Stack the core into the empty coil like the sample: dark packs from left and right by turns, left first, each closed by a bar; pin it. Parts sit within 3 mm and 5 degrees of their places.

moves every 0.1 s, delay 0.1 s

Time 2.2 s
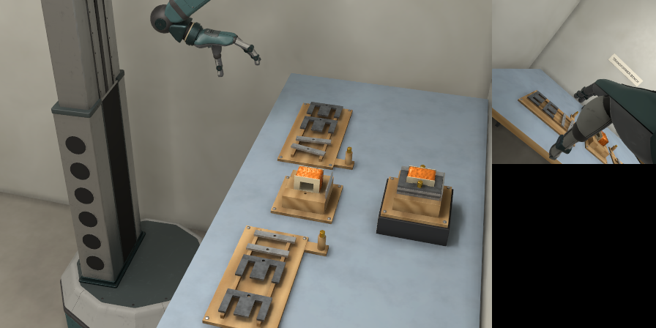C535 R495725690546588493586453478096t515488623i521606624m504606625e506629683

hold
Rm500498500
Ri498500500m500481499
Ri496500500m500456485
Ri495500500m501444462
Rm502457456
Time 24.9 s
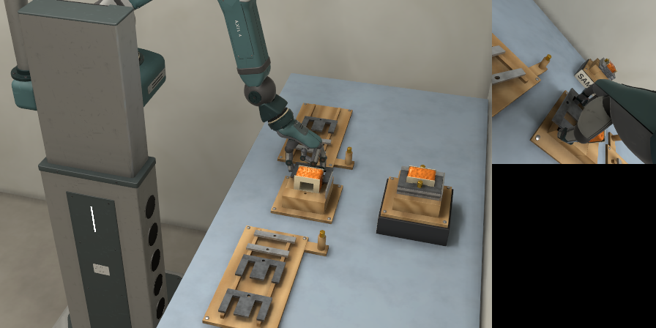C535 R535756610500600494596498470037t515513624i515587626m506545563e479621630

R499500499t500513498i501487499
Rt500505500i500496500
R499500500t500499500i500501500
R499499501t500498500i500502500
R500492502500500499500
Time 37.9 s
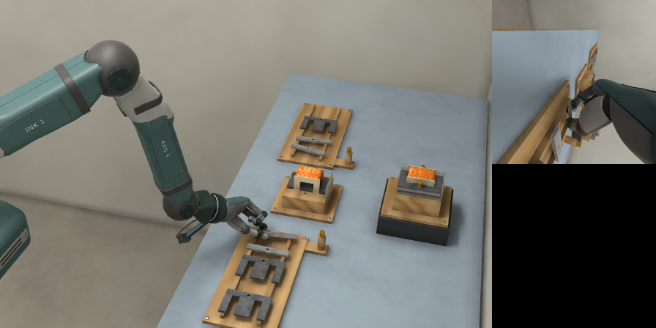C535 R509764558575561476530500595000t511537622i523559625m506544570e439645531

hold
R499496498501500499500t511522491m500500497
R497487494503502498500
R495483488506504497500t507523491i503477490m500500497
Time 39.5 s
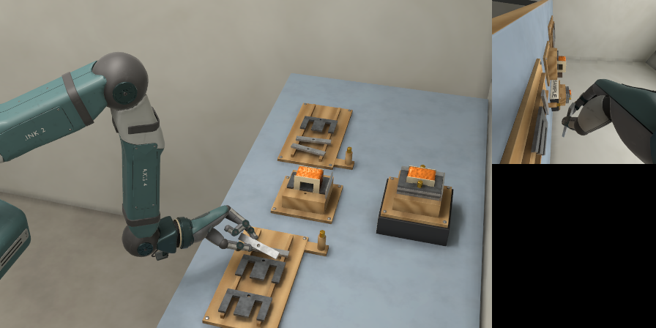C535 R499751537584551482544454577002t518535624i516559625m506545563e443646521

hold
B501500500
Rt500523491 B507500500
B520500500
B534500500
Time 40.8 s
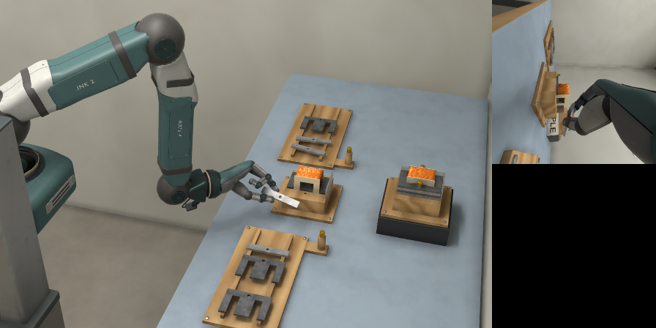C535 R514751581584551482544454577002t517535624i516559625m506545563e456646563

R499499499 B519500500
hold
hold
hold
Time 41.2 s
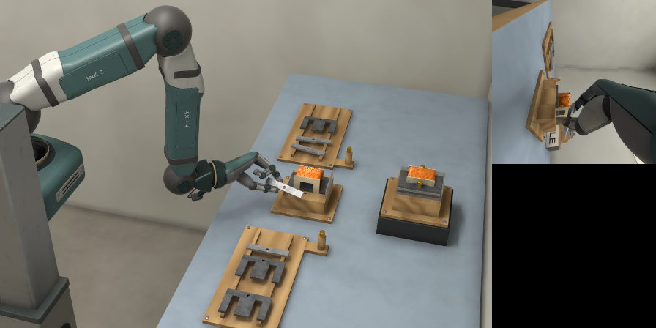C535 R516751588584551482544454577002t517535624i516559625m506545563e459646572

hold
hold
hold
hold
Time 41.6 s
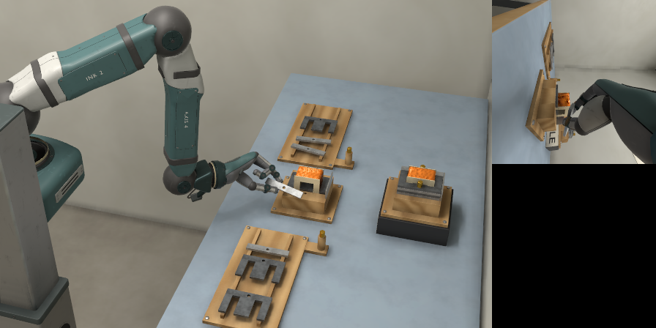C535 R516751588584551482544454577002t516535624i516559625m506545563e459646572

Rt501524490
hold
hold
R501501503494499502500
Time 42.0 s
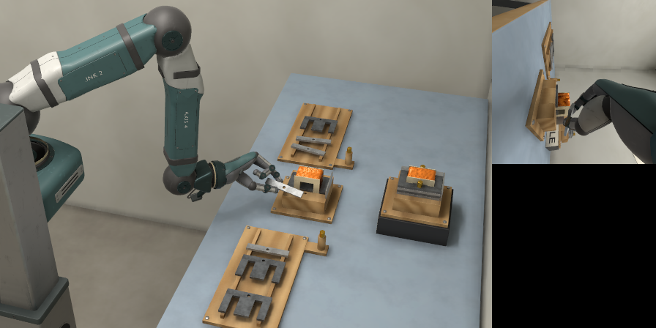C535 R516751588584551482544454577002t515535624i516559625m506545563e459646572

R502502505487497504500
R503503507484496505500
R502503507484495506500
R503502507485495506500
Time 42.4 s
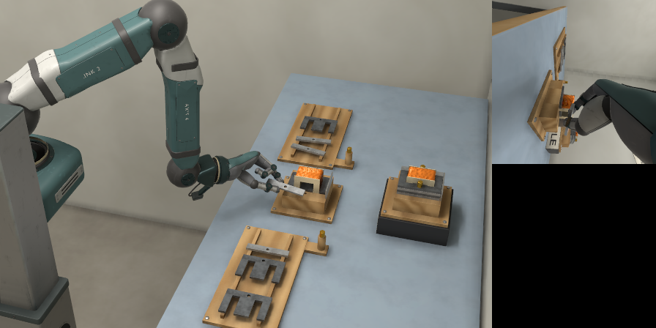C535 R517752590582552476542474587002t515535624i516559625m506545563e457641573

R502503506485495506500
R502503506485494505500
R502503506485494505500
R503505506487494505500
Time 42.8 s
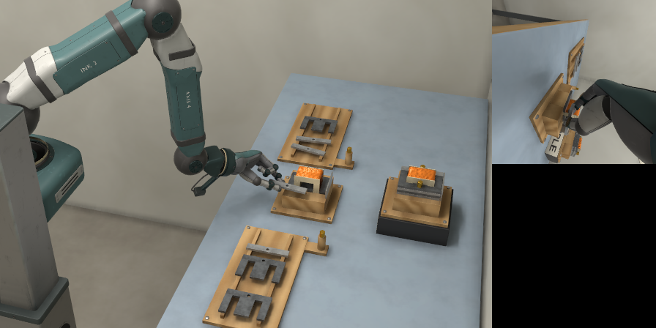C535 R518754592580553472537493593002t514535624i516560625m506545563e455637574

R502508506490495504500
R501509504
R500507502
R500505501
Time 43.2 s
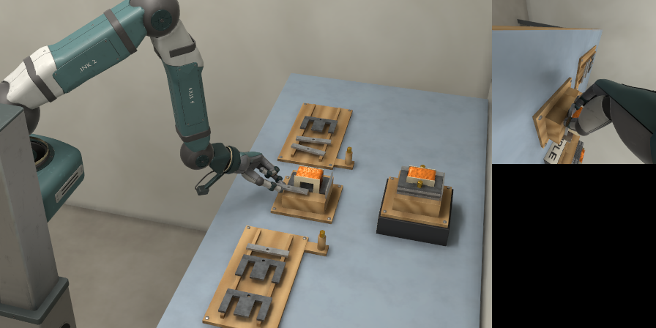C535 R519757594579553470531506595002t514535624i516560625m506545563e454637575

hold
Rt505523491
hold
hold
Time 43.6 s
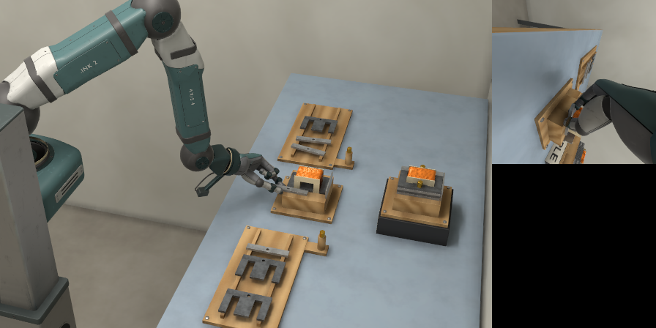C535 R518758594579553471531506595002t515535624i516559625m506545563e454638575

R501501500t501512496i501488496
Rt499500500i500499500
R501500500t499498500i500502500
Rt499497500i500505500
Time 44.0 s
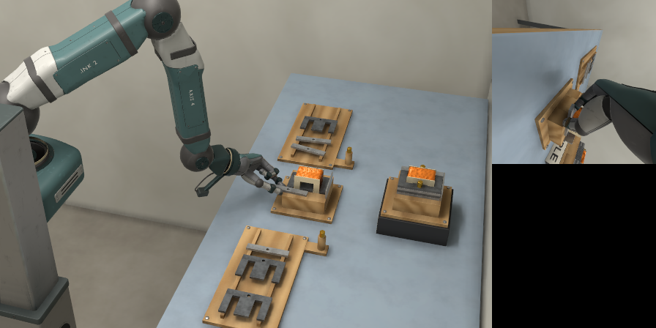C535 R518758594579553471531506595004t515532624i516559625m506545563e454638575

Rt500492499i500510500m500500502
Rt500491500i499512501m500497504
Rt500493500i499512501m500499507
Rt500497501i499510501m500500506
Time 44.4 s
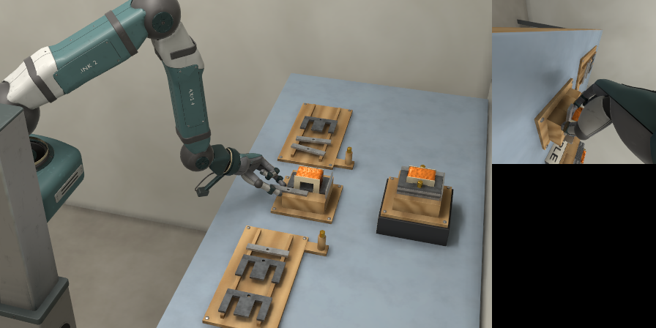C535 R518758594579553471531506595015t515525624i516567625m506543565e454638575

R499495500501500501500i499509500m500500506
R497484501502501501500m500500505
R496480500508505503500t501488500i500512500m500500504
R497485499518511506500t500484500i500511500
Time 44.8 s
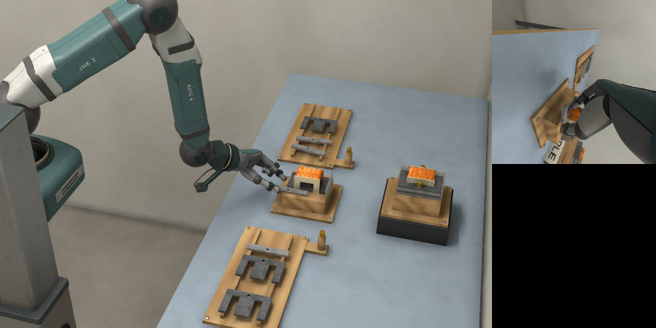C535 R518754594578555471532503595022t515523625i515577625m506543573e453635575

R499492497525515508500
R500495497527516509500
R500496496527516509500
R499496496528516509500
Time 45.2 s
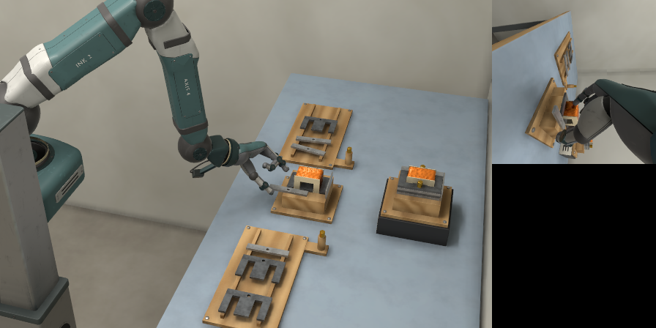C535 R517751594566572479552477582042t514508625i515587625m506543574e451631573

R499497496528516508500
R500497496528516508500
R500497496527515508500
R499497495527514507500
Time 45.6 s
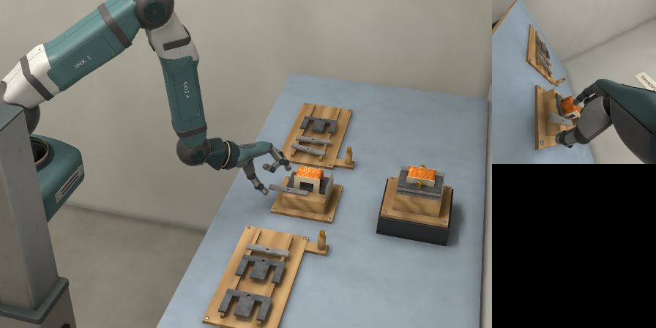C535 R516750593554584497572456554043t515507625i515587625m506543574e452630570

R499498496522512505500
R499499497515508504500
R500499499508504502500
R500500499504502501500
